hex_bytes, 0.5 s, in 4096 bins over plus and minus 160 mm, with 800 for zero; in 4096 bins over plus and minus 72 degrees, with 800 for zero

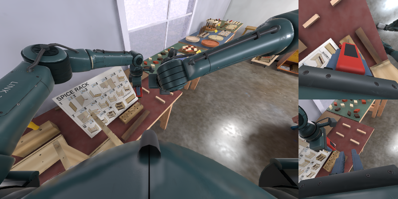R 53 287 342, -1 71 70, 100 0 1, 20. L -67 434 458, 0 100 0, 6 0 -100, 42. Base. Head 0 49. Camera 1405, 0 75 66, 100 0 0

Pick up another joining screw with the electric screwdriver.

800800800800800800D1F80480171F800800800B63800800800800800
